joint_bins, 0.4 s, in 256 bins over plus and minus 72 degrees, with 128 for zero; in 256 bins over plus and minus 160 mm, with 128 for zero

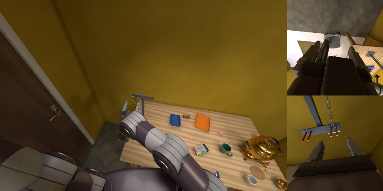R joints -49 61 21 82 57 -97 -15, 542 90 1282, 95 -17 27, 18 98 -1, 74. L joints 78 10 21 118 0 32 -5, 128 499 1246, 0 0 -100, 96 -28 0, 94. Torso joints 983. Base. Camera 28 10 1865, 72 0 -70, 1 -100 0

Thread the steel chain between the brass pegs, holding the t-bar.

118 124 132 134 138 123 132 200 128 128 128 128 128 128 128 255 128 128 128 128
